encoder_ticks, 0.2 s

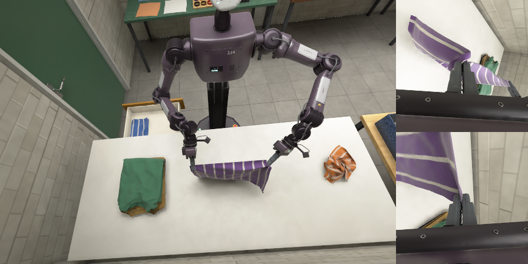R joints 8 29 -16 116 -27 -67 -34, 574 -190 1085, 74 0 -67, 67 0 74, 2. L joints 51 67 -65 100 -34 8 141, 574 195 1080, 47 -63 -61, 20 -60 77, 2. Torso joints 885. Base. Camera 845 -99 2014, -45 -6 -89, 5 100 -9
2135,2378,1866,3372,1741,1290,1667,2,2631,2810,1306,3188,1658,2140,3650,2,885,0,0,2048

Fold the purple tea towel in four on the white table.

2115,2398,1866,3410,1755,1287,1673,0,2598,2834,1332,3200,1683,2197,3731,1,885,0,0,2048
